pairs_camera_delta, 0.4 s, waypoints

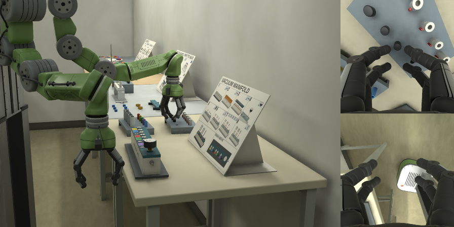R -192 178 1177, -1 97 23, -98 4 -20, 68, tips 18 -42 146, 18 42 146, -18 42 146, -18 -42 147. L 10 11 1972, -1 97 23, 87 12 -48, 22, tips 19 19 147, 18 -19 146, -18 -19 146, -18 19 146. Base. Camera 1384, 0 -97 -23

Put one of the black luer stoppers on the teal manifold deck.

R: position x=+0 y=+0 z=+0 grip=+1 thumb thumb_x=+0 thumb_y=+0 thumb_z=+0 index index_x=+0 index_y=+1 index_z=+0 middle middle_x=+0 middle_y=+0 middle_z=+0 ring ring_x=+0 ring_y=-1 ring_z=+0 | L: position x=+0 y=+16 z=+4 rotation rx=+0.0 ry=+0.0 rz=-0.1 grip=+2 thumb thumb_x=+0 thumb_y=+0 thumb_z=+0 index index_x=+0 index_y=+0 index_z=+0 middle middle_x=+0 middle_y=-1 middle_z=+0 ring ring_x=+0 ring_y=+1 ring_z=+0 | base forward=+0 left=+0 turn_left=+0.0
